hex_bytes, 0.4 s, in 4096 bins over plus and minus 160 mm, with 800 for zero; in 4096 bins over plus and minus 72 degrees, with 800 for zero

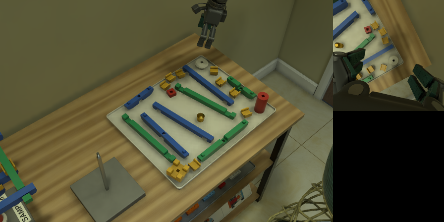R 141 955 1148, -23 97 -3, 9 5 100, 112. Base. Camera 1147, 0 78 63, 100 0 0

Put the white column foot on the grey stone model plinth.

7399B79097D38107D9002800800800
